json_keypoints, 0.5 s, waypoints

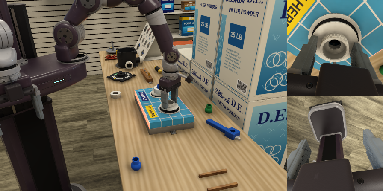R 326 -126 1081, 0 0 -100, 0 -100 0, 94. L 352 466 913, -1 -1 -100, -4 100 -1, 60. Base. Camera 926 -247 1399, -65 62 -44, 70 71 -3
{"right": {"points": [326.4, -125.4, 1201.1, 326.2, -68.7, 1081.0, 326.2, -182.7, 1081.2]}, "left": {"points": [352.7, 467.1, 1033.3, 350.4, 506.4, 913.0, 353.4, 426.4, 913.5]}, "base": [0.0, 0.0, 0.000]}

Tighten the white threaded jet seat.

{"right": {"points": [326.4, -125.5, 1200.9, 326.4, -68.8, 1080.8, 326.4, -182.8, 1081.0]}, "left": {"points": [353.1, 467.1, 1032.9, 331.8, 500.4, 912.8, 373.0, 431.8, 913.1]}, "base": [0.0, -0.1, -0.001]}
